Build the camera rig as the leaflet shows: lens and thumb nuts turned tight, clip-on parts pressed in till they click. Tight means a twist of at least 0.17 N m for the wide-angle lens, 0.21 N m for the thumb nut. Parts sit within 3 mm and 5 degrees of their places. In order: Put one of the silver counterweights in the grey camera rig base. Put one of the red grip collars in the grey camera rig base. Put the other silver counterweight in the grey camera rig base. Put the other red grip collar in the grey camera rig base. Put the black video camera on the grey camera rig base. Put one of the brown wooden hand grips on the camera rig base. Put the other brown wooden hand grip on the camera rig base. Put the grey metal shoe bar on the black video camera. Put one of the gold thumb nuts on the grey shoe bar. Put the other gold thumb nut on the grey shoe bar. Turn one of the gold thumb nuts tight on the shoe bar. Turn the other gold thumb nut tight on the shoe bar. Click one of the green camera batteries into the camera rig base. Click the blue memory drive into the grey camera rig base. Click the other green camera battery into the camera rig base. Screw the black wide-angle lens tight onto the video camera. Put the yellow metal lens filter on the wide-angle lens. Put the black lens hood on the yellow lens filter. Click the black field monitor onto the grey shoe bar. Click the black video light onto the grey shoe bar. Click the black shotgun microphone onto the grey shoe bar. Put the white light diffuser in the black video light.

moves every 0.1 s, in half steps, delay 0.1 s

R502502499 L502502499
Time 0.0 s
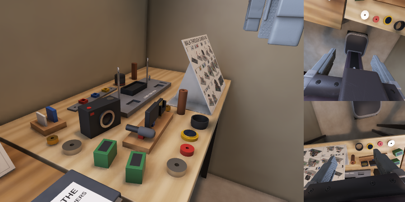C523 R568506388500600499463500407094e606395368 L543507317500600499537501593094e575396288

R500504496 L501502494
R494510490500500500467 L500502488
R482526478 L498502475
R467546462 L496502460
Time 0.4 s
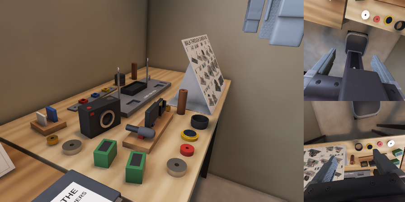C523 R567507386501600499463500407076e605395368 L543507316500600499537501593094e575396287

R452566445 L494502449
R439582432 L491502444
R434590425 L493502455
R432594425 L497502469
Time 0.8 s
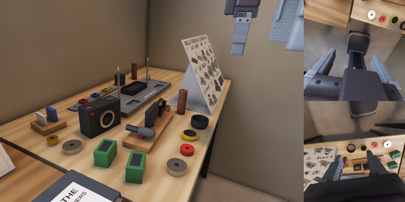C523 R556522375502600500463500407061e591403367 L541507305500600500537500593094e576395282

R434594425 L499500484
R434592426
R432594425
R432596425
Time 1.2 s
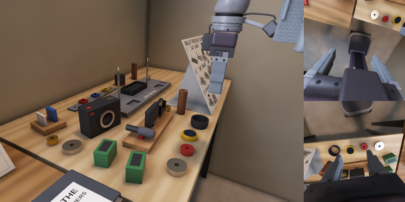C523 R541542359502600500463501407061e572420359 L540507303500600499537501593094e576394280

R434594425
R436592429499500506500
R445584438
R455572450
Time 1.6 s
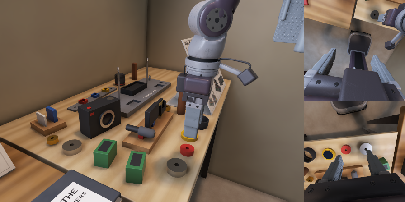C523 R527561344501600500463501407061e560441348 L540507302500600499537501593094e576394280

R468554464
R480536479
R492518491
R498506497
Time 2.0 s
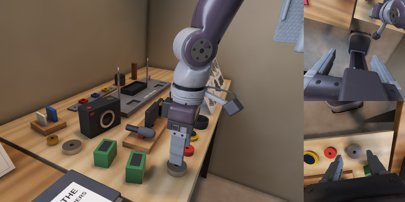C523 R521571338500600500463500407061e557455343 L540507302500600499537501593094e576394280

hold
L503502501
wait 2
R503502501 L503502501
L506502501
R503502501
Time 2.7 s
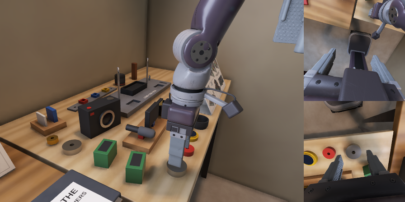C523 R521572337500600500463500407061e557456343 L540507303500600499537501593094e576394281

L503502501
hold
hold
R499528503 L503502501
R499552506
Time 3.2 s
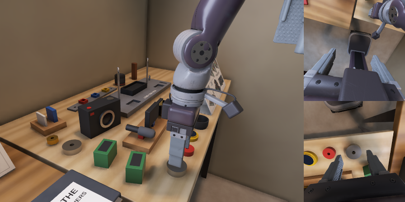C523 R520572337500600500463500407061e557456343 L541507303500600499537501593094e576394281

R500560507
R500548504
R503528501
R503512501500500500460
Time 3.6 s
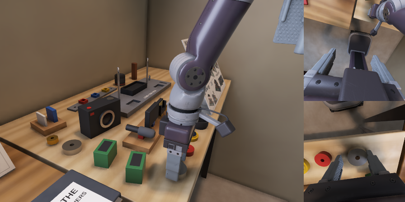C523 R520583338500600500463500407062e556466343 L541507303500600499537501593094e576394281

R503504501502500499460
R504502502502500499460
R504502502500500500490
R504502502500498500490
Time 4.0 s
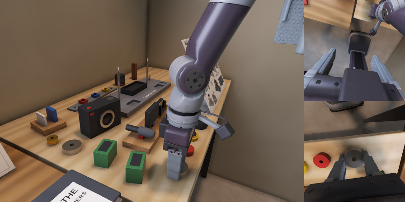C523 R520584338500600500463500407044e556468343 L541507302500600499537501593094e576394281

R504502502501500502490
hold
hold
R502500503
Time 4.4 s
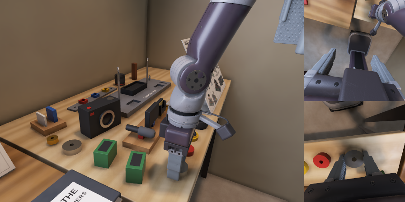C523 R520584338500600500463500407044e556467343 L541507302500600499537501593094e576394281

R502494503
R500484504 L504502502
R497464514 L501508506502496499500
R494444532 L500518514503490498460
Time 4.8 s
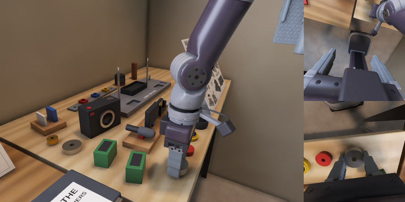C523 R520581339500600500463500407044e556466343 L541507303500600499537500593094e576394281

R487430562 L496540535508476495460
R481428590 L492562559512462490467
R479434610 L488582578515450483500
R476438619 L485596589518442479500
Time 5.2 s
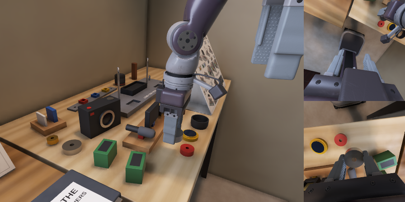C523 R517567353499600500463500407044e556454352 L539517312506600506516493599052e568399287

R473446623502500499500 L484602595518438477500
R476460619 L484600595517438475500
R479474610 L484602595517438471500
R485488589 L483602593513438468500
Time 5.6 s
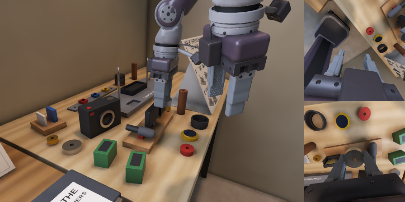C523 R511557379500600500463500407044e558449368 L536539331518596521469485594052e551418300

R488496560 L484602591512440466500
R494500532 L484598588510444468500
R499502513 L486586575508454471500
L490568556506464475500
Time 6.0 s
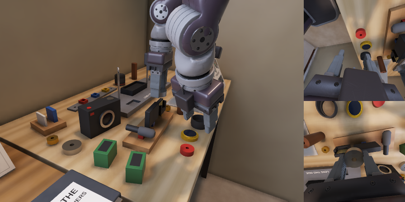C523 R509556390500600500463500407044e558452375 L533561350528589536431494572052e540444310

L493546538505476482500
L497528521505486492500
L498512508
L501504502
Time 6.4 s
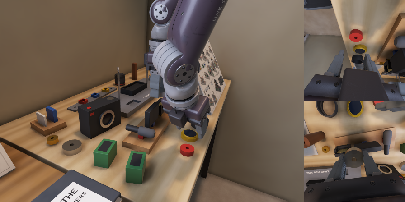C523 R509556390500600500463500407044e558452376 L531570357532585542420500560052e538458313

hold
hold
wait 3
R502498496 L501500497
hold
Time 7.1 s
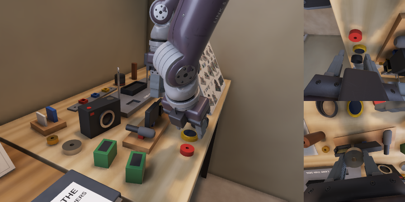C523 R509556390500600500463500407044e558452376 L531570357531585542420500560052e538459313

hold
L502502499
hold
L501510497
L502526492
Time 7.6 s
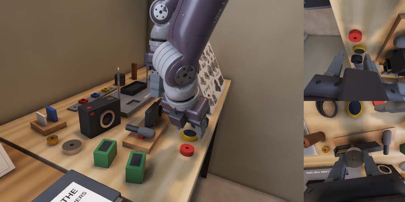C523 R509556390500600500463500407044e558452375 L531570357531585542420500560052e538459313

L501542490
L501554490499498498500
L500552493
L500540496
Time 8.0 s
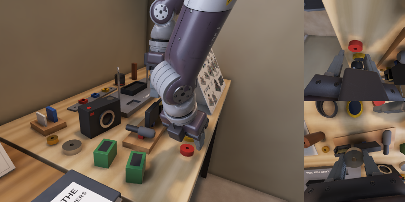C523 R509556390500600500463500407044e558452375 L531579355532585542420501560052e537466312

L501522497501500502500
L503510498
L502502499501500502460
L502502499500500500460
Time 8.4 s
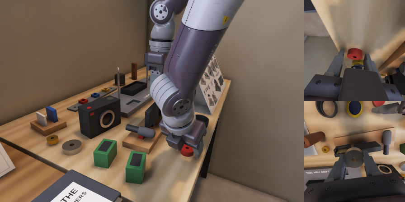C523 R509556390500600500463500407044e558452375 L531583355532585542420501560052e536472312

L502502499500500500460
hold
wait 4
L502498499
L502490499
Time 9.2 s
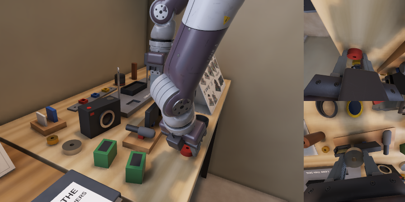C523 R509556390500600500463500407044e558452375 L531583355532585542420500560036e536472312

L499472498
L492446495
L485418491
L477398486
